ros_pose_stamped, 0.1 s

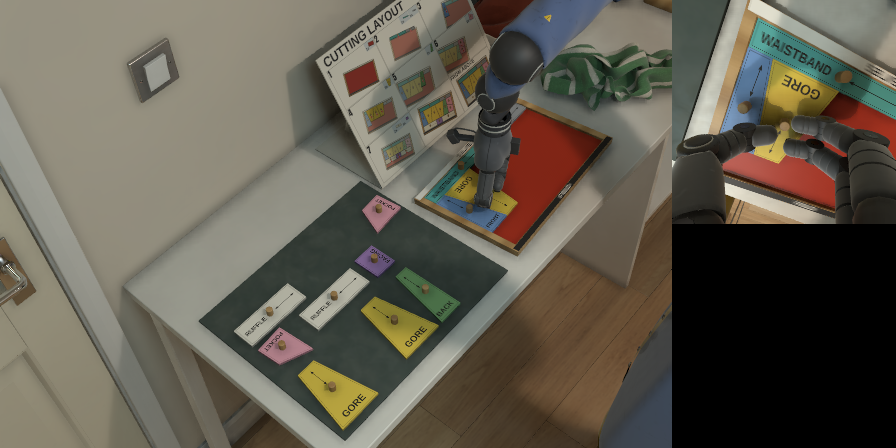R 587 -136 25, 2 0 -100, 40 -92 1, 11, tips 0 -19 158, 15 18 160, -15 10 158. Camera -47 860 1313, 48 -44 -76, -75 -66 -9
pose: {position: {x: 0.5872, y: -0.1364, z: 0.0253}, orientation: {x: 0.979, y: 0.202, z: 0.009, w: 0.002}}
gripper: {position: 0.0106}
thumb: {thumb_x: 0.0000, thumb_y: -0.0192, thumb_z: 0.1584}
index: {index_x: 0.0152, index_y: 0.0177, index_z: 0.1604}
middle: {middle_x: -0.0152, middle_y: 0.0101, middle_z: 0.1581}

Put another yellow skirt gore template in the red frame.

pose: {position: {x: 0.5869, y: -0.1312, z: 0.0407}, orientation: {x: 0.979, y: 0.202, z: 0.008, w: 0.002}}
gripper: {position: 0.0175}
thumb: {thumb_x: 0.0000, thumb_y: -0.0207, thumb_z: 0.1584}
index: {index_x: 0.0152, index_y: 0.0199, index_z: 0.1605}
middle: {middle_x: -0.0152, middle_y: 0.0184, middle_z: 0.1591}
